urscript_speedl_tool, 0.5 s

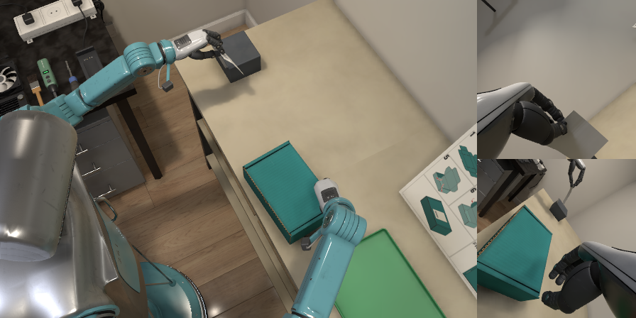R 160 1061 422, 22 97 11, -23 -6 97, 23, tips 15 28 124, 21 65 126, 4 65 125. L -111 998 852, 60 74 29, -65 67 -35, 0, tips 16 -42 123, 21 -52 125, 2 -50 124. Base. Camera 1209, -5 89 46, 100 6 0

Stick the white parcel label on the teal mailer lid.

speedl(in_tool([0.000, 0.000, 0.000, 0.00, 0.00, 0.00]), a=5) # right
rq_move(193) # right
set_thumb([0.000, 0.000, 0.000]) # right
set_index([0.000, 0.000, 0.000]) # right
set_middle([0.000, 0.000, 0.000]) # right
speedl(in_tool([0.209, -0.003, -0.007, -0.28, -0.03, -0.03]), a=5) # left
rq_move(255) # left
set_thumb([0.000, 0.000, 0.000]) # left
set_index([0.000, 0.000, 0.000]) # left
set_middle([0.000, 0.000, 0.000]) # left
set_base([0.000, 0.000, 0.000])
